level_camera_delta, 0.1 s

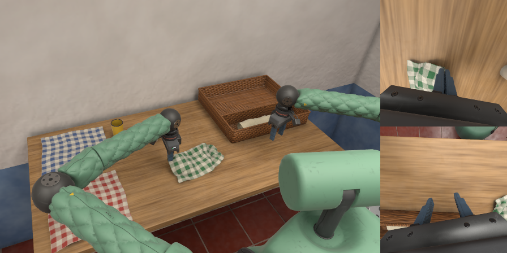R 419 895 1067, 0 100 0, -78 0 -63, 50. L -53 959 970, 0 100 0, -33 0 94, 2. Base. Camera 1019, 2 63 78, 100 -4 0

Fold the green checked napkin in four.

R500500500 L473508485500497500502 B500500500
